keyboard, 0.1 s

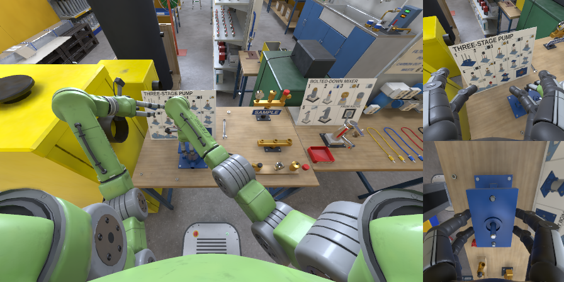R -107 604 393, 6 100 -1, -2 1 100, 71, tips 19 -44 146, 18 43 147, -18 43 147, -18 -44 147. L -282 406 461, 26 64 72, 94 0 -34, 126, tips 18 85 141, 18 -84 142, -18 -39 147, -18 39 147. Base. Head 0 55. Camera 752, 0 82 57, 100 0 0

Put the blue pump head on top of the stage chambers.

R> thumb 0 -2 0 index 0 3 0 middle 0 3 0 ring 0 -3 0 L> x1
